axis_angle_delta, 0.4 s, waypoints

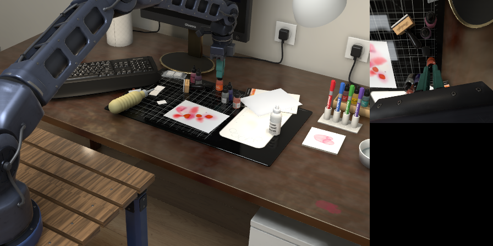R 166 893 822, 1 0 -100, -21 98 0, 9. Camera 916 -572 1658, -44 72 -54, 85 52 1

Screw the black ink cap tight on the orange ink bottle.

position: 0.0 0.0 -1.2; rotation: 0.00 0.00 -1.00 39.7; gripper: 0.0
